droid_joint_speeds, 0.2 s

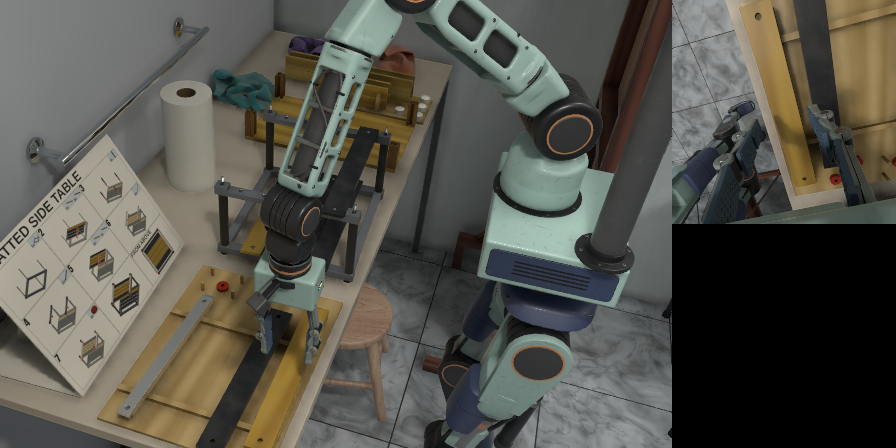R joints -21 47 26 110 -37 32 -18, 372 303 119, -1 -1 -100, 100 -1 -1, 62. Torso joints 444. Camera 135 1094 1049, 17 -76 -63, -96 -27 7

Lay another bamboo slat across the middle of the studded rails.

[-0.15, 0.24, -0.17, -0.09, -0.12, -0.18, 0.12, 0.55, 0.000]
